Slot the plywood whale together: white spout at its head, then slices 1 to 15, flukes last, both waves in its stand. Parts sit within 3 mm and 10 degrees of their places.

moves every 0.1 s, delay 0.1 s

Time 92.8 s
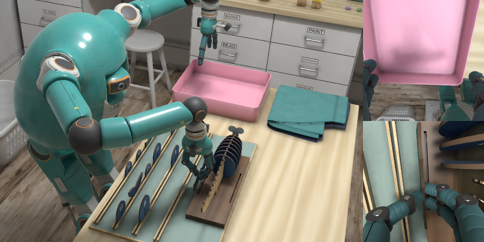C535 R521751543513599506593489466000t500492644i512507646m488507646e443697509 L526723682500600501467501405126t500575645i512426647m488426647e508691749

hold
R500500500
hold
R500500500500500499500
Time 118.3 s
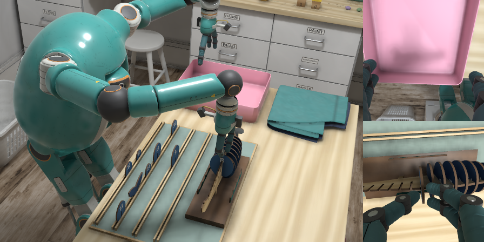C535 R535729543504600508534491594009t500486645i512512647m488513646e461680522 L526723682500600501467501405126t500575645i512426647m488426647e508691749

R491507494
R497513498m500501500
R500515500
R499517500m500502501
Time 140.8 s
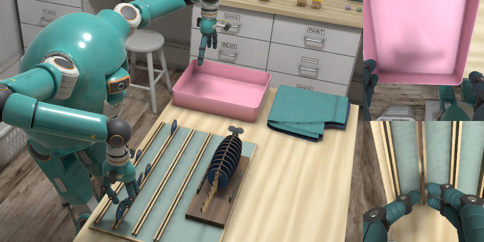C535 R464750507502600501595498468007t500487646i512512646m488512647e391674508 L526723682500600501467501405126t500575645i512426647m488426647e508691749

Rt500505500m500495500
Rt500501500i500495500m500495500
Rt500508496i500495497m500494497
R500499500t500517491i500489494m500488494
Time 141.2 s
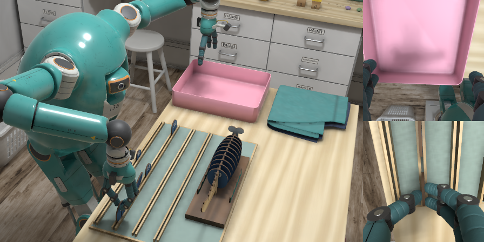C535 R464750507502600501595498468001t500490646i512509647m488508647e391674508 L526723682500600501467501405126t500575645i512426647m488426647e508691749

R501490500t500524486i500484491m500484491
R504479501500497500500
R517474506500488500500m500483491
R531475510500479499500
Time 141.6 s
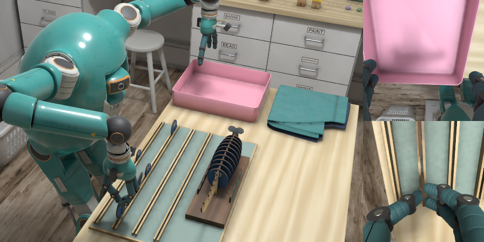C535 R465746507502600501595498469000t500492645i512508646m488507646e391674508 L526723682500600501467501405126t500575645i512426647m488426647e508691749

R539479512500474499500
R542482513500472499500e540505494
R542484514500471499500
R541484514499472499500
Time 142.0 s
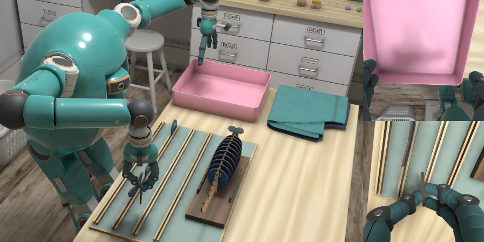C535 R481736512503600502600497506000t500492645i512508646m488507646e405676505 L526723682500600501467501405126t500575645i512426647m488426647e509691749

R542485514500472499500
R542486514500472499500
R542487514500471498500
R542488514501471498500
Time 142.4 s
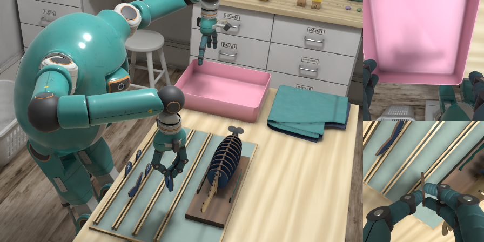C535 R499729519503600502588496547000t500492645i512508646m488507646e424678506 L526723682500600501467501405126t500575645i512426647m488426647e509691749

R542488514501471499500e544499514
R542489513500472499500
R540491513500473498500
R537494512501475499500
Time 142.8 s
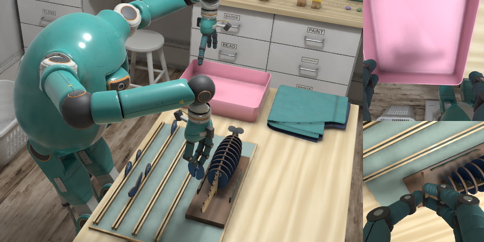C535 R518724525503600504560494580000t500492645i512508646m488507646e443678511 L526723682500600501467501405126t500575645i512426647m488426647e508691749

R528497509501481499500
R517501506500488499500
R508502502500494499500
hold
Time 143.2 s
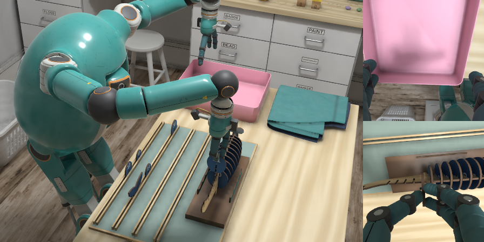C535 R530722529503600506534493594000t500492645i512508646m488507646e456680518 L526723682500600501467501405126t500575645i512426647m488426647e509691749

hold
hold
R499503501498499500500
R499507501497499501500
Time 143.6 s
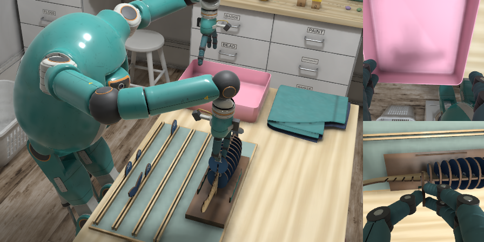C535 R531723529503600506533493594000t500492645i512508646m488507646e456680519 L526723682500600501467501405126t500575645i512426647m488426647e508691749

R499511500
R499515500
R499516500
R500517500
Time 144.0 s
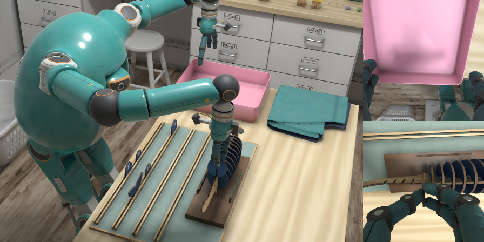C535 R530727529502600504532496595000t500492645i512508646m488507646e456681518 L526723682500600501467501405126t500575645i512426647m488426647e508691749

R500518500
R500518500
R500513499
R500509499e498501499
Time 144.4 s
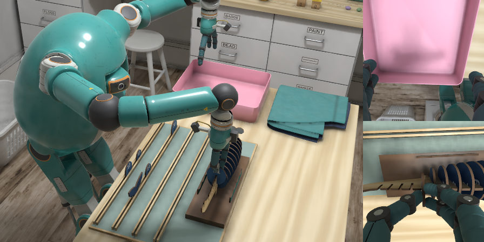C535 R531734529502600504532496595000t500492645i512508646m488507646e456685517 L526723682500600501467501405126t500575645i512426647m488426647e508691749

Re499498500
R500502500
hold
hold
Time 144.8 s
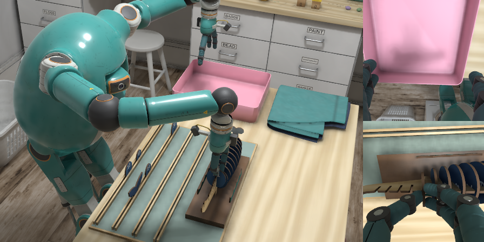C535 R531736529502600504532496595000t500492645i512508646m488507646e456684517 L526723682500600501467501405126t500575645i512426647m488426647e508691749

Rt500511495i500491497m500491496
R500500500t500499500i500499500m500499500
Rt500499500i500501500m500501500
R500498500t500498500i500503500m500503500
R500494500t500497500i500504500m500504500
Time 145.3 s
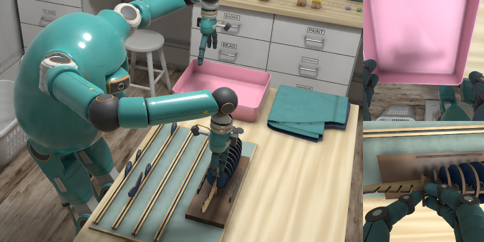C535 R531736529502600504532496595001t500490645i512509646m488508647e456684517 L526723682500600501467501405126t500575645i512426647m488426647e508691749

R500490500t500495500i500505500m500505500
R499489499i500503500
R498489498i500502500
R493494495
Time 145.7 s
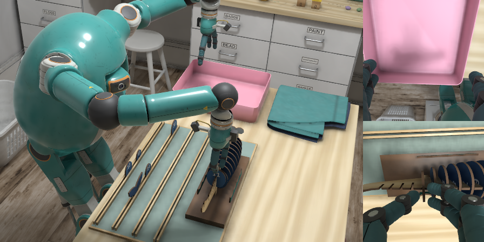C535 R530732529502600504532496595011t500485645i512513646m488514647e456683517 L526723682500600501467501405126t500575645i512426647m488426647e508691749

R489500493
R491507495
R497511498
R500513500
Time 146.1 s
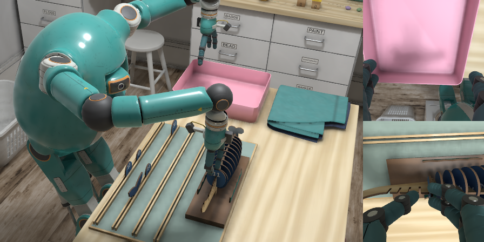C535 R527732527502600504532496595012t500485645i512514646m488514646e452683515 L526723682500600501467501405126t500575645i512426647m488426647e508691749

R500515500
R500512500
R500508500m500502501
R500505500
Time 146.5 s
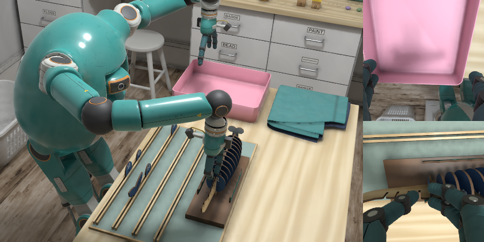C535 R527737527503600504532496595012t500485645i512514646m488514646e452685514 L526723682500600501467501405126t500575645i512426647m488426647e508691749

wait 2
R498495503500501501500m500503502
R497488509500505501500
R493486524499513500500m500501501
R488491537499520501500m500499500e498490501
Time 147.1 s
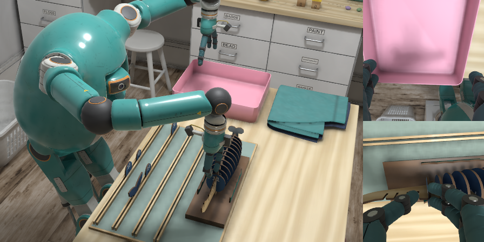C535 R526734528502600504535496594013t500485645i512514646m488515647e452684514 L526723682500600501467501405126t500575645i512426647m488426647e509691749

R486498543499523501500m500499499e500491502
R486502545499525501500
R486506545500525501500
R486506546500525500500
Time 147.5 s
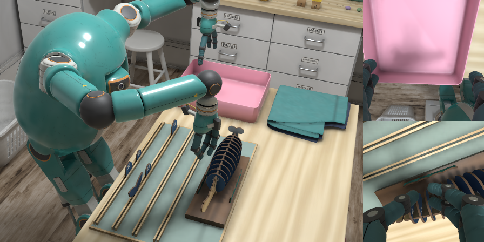C535 R521733546502600502564497577012t500485645i512514646m488514647e451681515 L526723682500600501467501405126t500575645i512426647m488426647e508691749

R485507546500525500500
R485508546500526501500
R486509545500525501500e516497512
R486509545500525500500e517495514
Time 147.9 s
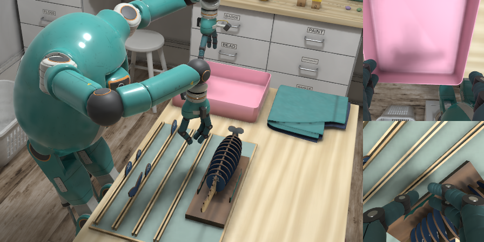C535 R514736567503600501588497548012t500485645i512514646m488514646e456680518 L526723682500600501467501405126t500575645i512426647m488426647e508691749

R486509544500525500500
R486510545500525501500
R487511545500525501500
R487511544500525500500
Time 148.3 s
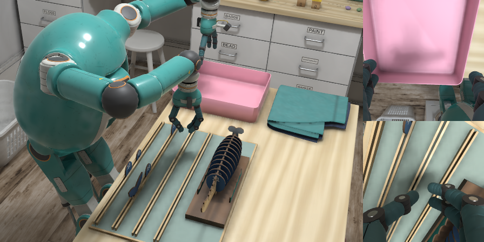C535 R508740587502600500599498513012t500485645i512514646m488515646e465679526 L526723682500600501467501405126t500575645i512426647m488426647e509691749

R487510542501524499500
R488509538501522500500
R491507528500517500500e514497520
R494505518500510500500
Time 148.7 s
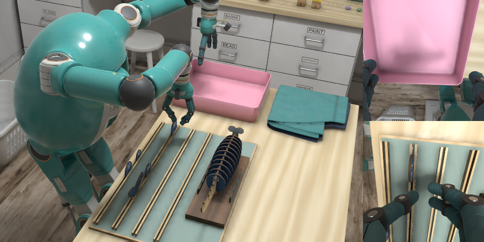C535 R502745606502600500597498477012t500485645i512514646m488515646e475680536 L526723682500600501467501405126t500575645i512426647m488426647e509691749

R497503509501505500500
hold
hold
R500500500500500500500
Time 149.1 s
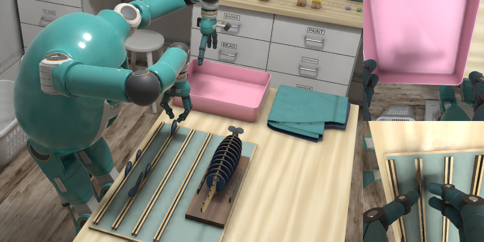C535 R501746611502600501595498468012t500485645i512514646m488515646e477679540 L526723682500600501467501405126t500575645i512426647m488426647e508691749

hold
hold
R497501502501500500500
R495504505
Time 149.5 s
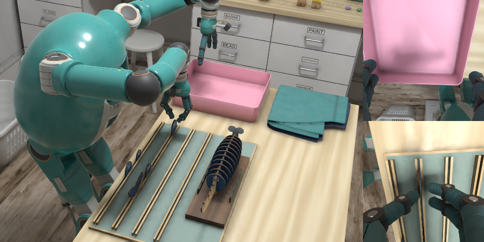C535 R501746611502600501595498468012t500485645i512514646m488515646e477679540 L526723682500600501467501405126t500575645i512426647m488426647e508691749

R496510504
R499515501t500504500i500496500m500496500
R500512500t500505500
R500506500t500505500i500496500m500495500
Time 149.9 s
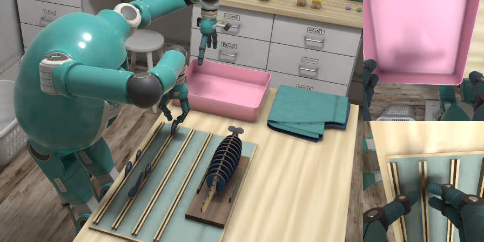C535 R499750612502600501595499468011t500486645i512513646m488514646e478681541 L526723682500600501467501405126t500575645i512426647m488426647e508691749

Rt500505500i500495500m500495500
R500501500t500505500m500495500
Rt500500499i500498500m500498500
Rt500508496i500494497m500494497
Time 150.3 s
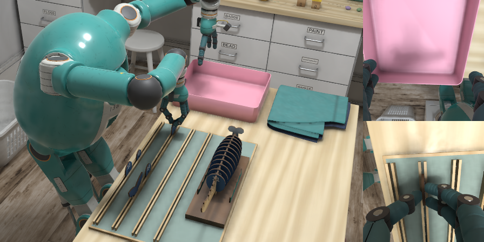C535 R499752612502600501595498468001t500491646i512509647m488509647e478682541 L526723682500600501467501405126t500575645i512426647m488426647e508691749

R500499500t500517491i500488494m500488494
R500490500t500523487i500483491m500484491
R501479498501499500500i500484492m500484492
R505472485500492500500t500521488
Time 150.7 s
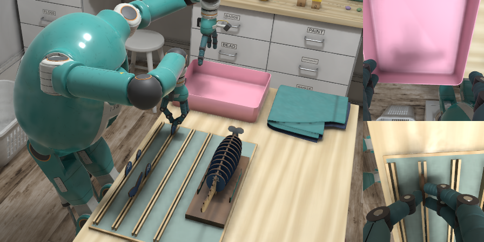C535 R500750612502600502595499468000t500492645i512508646m488508646e478682541 L526723682500600501467501405126t500575645i512426647m488426647e508691749

R510470471500485500500
R513474462500481500500
R515479458500479500500
R515483457499478500500e478496478
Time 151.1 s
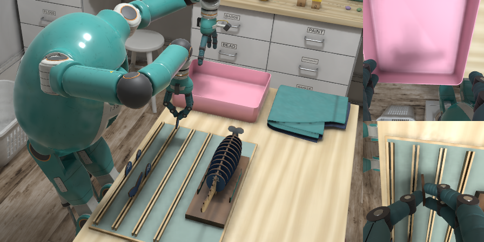C535 R503738601502600502599498486000t500493645i512508646m488508646e471677532 L526723682500600501467501405126t500575645i512426647m488426647e508691749

R515485457499477500500e479495481
R515486457500477499500
R515487456500477499500
R516487456500476499500
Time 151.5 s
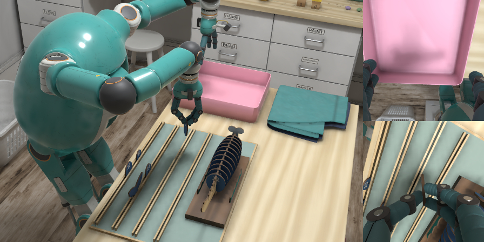C535 R510731582502600502598497520000t500493645i512508646m488508646e461676523 L526723682500600501467501405126t500575645i512426647m488426647e508691749

R516489456500476499500
R515490456500477499500
R515491455500477499500
R516492456500476499500
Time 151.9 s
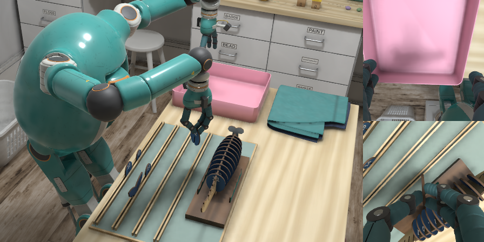C535 R516726562503600503585496553000t500493645i512508646m488508646e454678518 L526723682500600501467501405126t500575645i512426647m488426647e508691749

R516493455500476499500
R516494456500476499500e498500499
R516496456500476499500
R515499458500478499500
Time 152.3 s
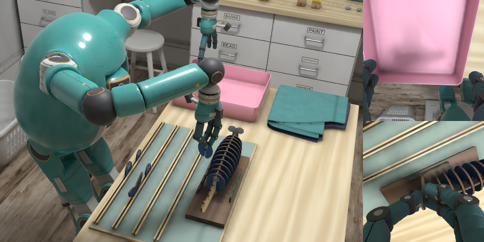C535 R523722542503600504561495579000t500493645i512508646m488508646e452679516 L526723682500600501467501405126t500575645i512426647m488426647e508691749

R513504462501480499500
R509506473501485499500
R506509485500491499500
R503506494499496499500
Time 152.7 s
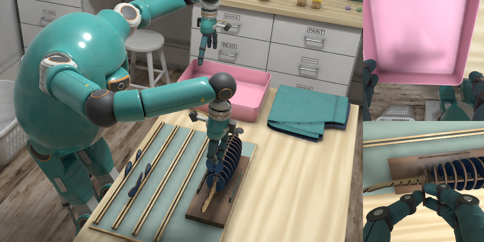C535 R529723526503600506536493593000t500493645i512508646m488508646e454681517 L526723682500600501467501405126t500575645i512426647m488426647e508691749

hold
R500500500
hold
hold
R499503500499500500500
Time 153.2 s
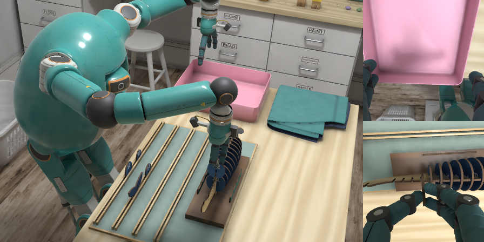C535 R529725524503600505532494594000t500493645i512508646m488508646e455682517 L526723682500600501467501405126t500575645i512426647m488426647e508691749

R498507500498500501500
R498511500
R499513500
R500513499
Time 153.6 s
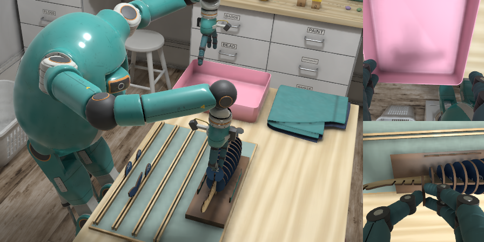C535 R529729524502600504532496594000t500493645i512508646m488508646e454683516 L526723682500600501467501405126t500575645i512426647m488426647e508691749

R500514500t500520489i500483492
R500516500
R500516500e498504498
R500513500e499502499
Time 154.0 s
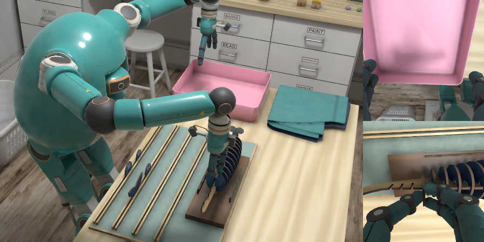C535 R529734524502600504532496594000t500493645i512508646m488508646e454685516 L526723682500600501467501405126t500575645i512426647m488426647e508691749

R500509499
hold
hold
R500503500
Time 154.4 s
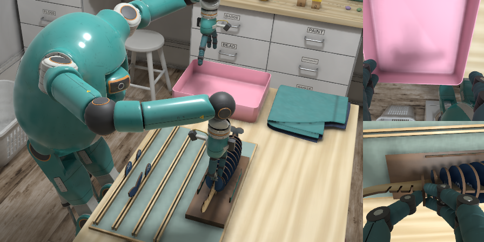C535 R529736524503600504532496594000t500493645i512508646m488508646e454686515 L526723682500600501467501405126t500575645i512426647m488426647e508691749

hold
Rt500516492i500487494m500487494
R500501500t500505497i500495498m500496498
Rt500499500i500501500m500501500
R500500499t500498500i500502500m500502500
R499499499t500497500i500503500m500503500
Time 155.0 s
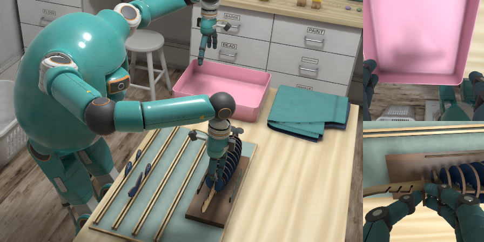C535 R529736524502600504532496594001t500491645i512509646m488509646e454686515 L526723682500600501467501405126t500575645i512426647m488426647e508691749

R500495500t500496500i500504500m500503500
R500490500t500497500m500503500
R499487500t500498500
R498488499t500498500
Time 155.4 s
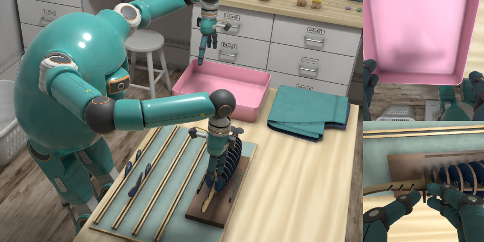C535 R529734524502600504533496594008t500487645i512513646m488513646e454685516 L526723682500600501467501405126t500575645i512426647m488426647e508691749

R493493496i500501500m500501500
R489499493t500498500
R491507494
R497513498
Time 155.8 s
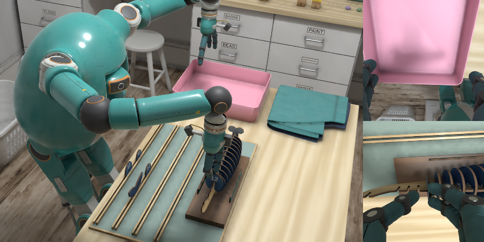C535 R525732522502600504533496594011t500485645i512514646m488514646e451684514 L526723682500600501467501405126t500575645i512426647m488426647e508691749

R500515500m500501500
R500516500
R500514499
R499510499t500500501m500503502
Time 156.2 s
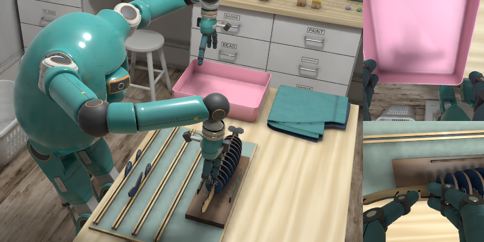C535 R525736522503600504532496595012t500485645i512514646m488513645e450686513 L526723682500600501467501405126t500575645i512426647m488426647e508691749

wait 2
Rm500503503
hold
R499504500500501501500m500504503
R496499501500503501500
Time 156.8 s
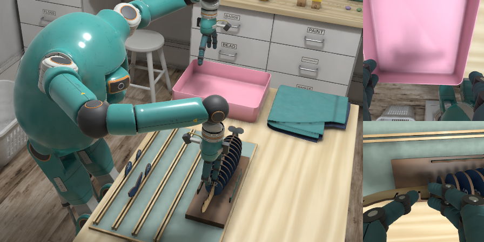C535 R525737522503600504532495595012t500485646i512514646m488513646e450687513 L526723682500600501467501405126t500575645i512426647m488426647e508691749

R491493504500507502500
R480493511499515502500m500504502e485490494
R470495517499523501500m500500499
R464500521499527501500m500498498
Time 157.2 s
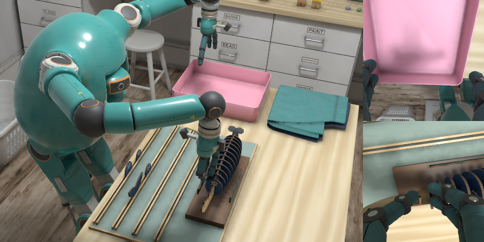C535 R521735524502600503544496590014t500485646i512514646m488517648e446685511 L526723682500600501467501405126t500575645i512426647m488426647e508691749

R462503521500528501500
R463505520500528501500
R463505520500529501500
R464506521500529501500
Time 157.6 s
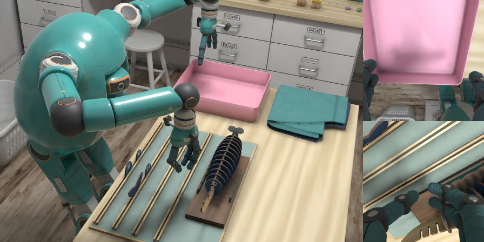C535 R505736533503600502576497565013t500485646i512514646m488515647e433682507 L526723682500600501467501405126t500575645i512426647m488426647e508691749

R463507521501528502500
R463508521501528502500
R463508520500529501500
R464508520500529501500e479491500
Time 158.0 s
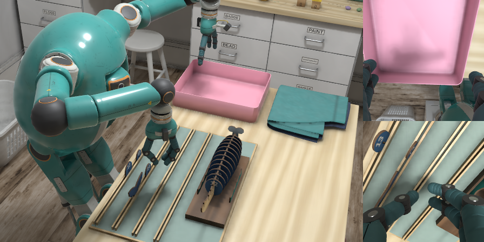C535 R488739543502600502596498527013t500485646i512514646m488515646e423680505 L526723682500600501467501405126t500575645i512426647m488426647e508691749

R464509520501528501500e480494500
R466510519501526501500e482497500
R470511517501523501500
R479510512500517501500
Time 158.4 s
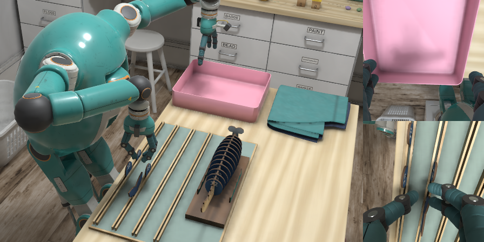C535 R473744552502600502599498485013t500485646i512514646m488515646e413678505 L526723682500600501467501405126t500575645i512426647m488426647e508691749

R487509507500511501500e497508498
R494506503501505500500e498509499
Re497504499
R500500500500500500500
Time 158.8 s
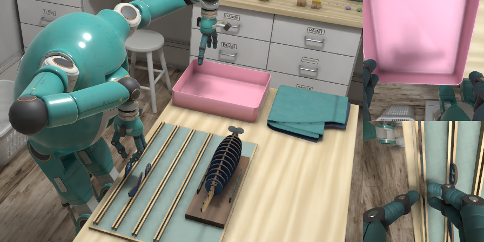C535 R466747556502600502595499467013t500485646i512514646m488515646e411680504 L526723682500600501467501405126t500575645i512426647m488426647e508691749

hold
hold
R499503499e500511498
R498505498e499521496
